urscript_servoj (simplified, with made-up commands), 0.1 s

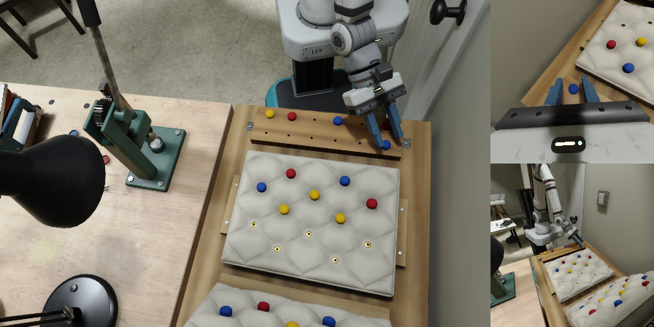R joints 2 15 144 150 31 13, 527 45 37, 72 24 -65, 32 -95 0, 34. Torso joints 476. Camera 888 -179 738, -44 -11 -89, 9 98 -16
servoj([0.0292, 0.2703, 2.5201, 2.6121, 0.5444, 0.2302])
rq_move(175)
set_torso([0.476])

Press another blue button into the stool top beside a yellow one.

servoj([0.0293, 0.3135, 2.5245, 2.6483, 0.5851, 0.1877])
